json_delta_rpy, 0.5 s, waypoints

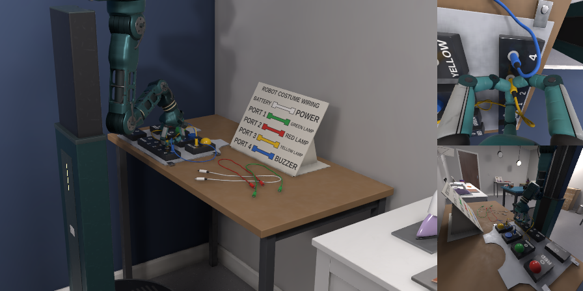R 274 97 45, -13 10 -99, -91 39 16, 6, tips 0 -8 132, 12 7 138, -10 6 138. Base. Camera -753 -1921 825, 50 80 -33, 85 -53 0

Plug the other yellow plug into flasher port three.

{"arm": {"position": {"x": 0.0, "y": 0.0, "z": -6.0}, "rotation": {"roll": -0.1, "pitch": 0.1, "yaw": 0.0}, "grip": 0.00, "thumb": {"thumb_x": 0.0, "thumb_y": 2.6, "thumb_z": -1.2}, "index": {"index_x": -11.0, "index_y": -9.0, "index_z": -8.0}, "middle": {"middle_x": 10.0, "middle_y": -9.0, "middle_z": -8.6}}, "base": {"forward": -0.8, "left": 0.0, "turn_left": 0.0}}
